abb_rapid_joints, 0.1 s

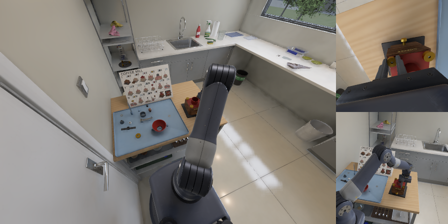R joints 40 56 63 0 62 140, 490 -367 101, 0 0 -100, 2 100 0, 23. Torso joints 546. Base. Camera 13 123 748, 60 -24 -76, -38 -93 0
MoveAbsJ [40.5,55.6,62.8,-0.2,61.7,140.5], vmax, fine, tool0;
g_MoveTo 23.4;
Set_torso [546.0];
Set_base [0.0,0.0,0.0];

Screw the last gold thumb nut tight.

MoveAbsJ [40.3,55.7,62.8,-0.6,61.7,164.8], vmax, fine, tool0;
g_MoveTo 38.4;
Set_base [0.0,0.1,0.0];
